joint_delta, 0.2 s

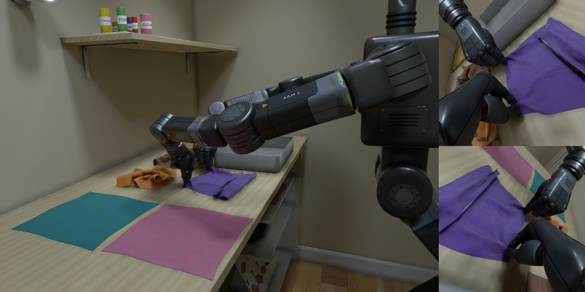R joints 79 21 -95 48 122 -59 -75, 593 -99 823, 3 -2 -100, 4 100 -2, 0, tips 15 43 126, 16 55 127, 6 44 67, -10 40 59, -21 39 54. L joints 69 8 -60 36 90 -71 -73, 606 44 825, 3 1 -100, -3 100 1, 0, tips 15 -39 125, 17 -53 126, 6 -44 66, -9 -40 59, -21 -40 53. Torso joints 295. Base. Camera 78 939 1191, 40 -89 -24, -91 -41 -2

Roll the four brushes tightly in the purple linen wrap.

R518540494583478535542500t504532485i507466482m500500497r500501498l500501498 L491544491603489512553500t503470487i506530484m500500498r500499499l500499498 B500500500
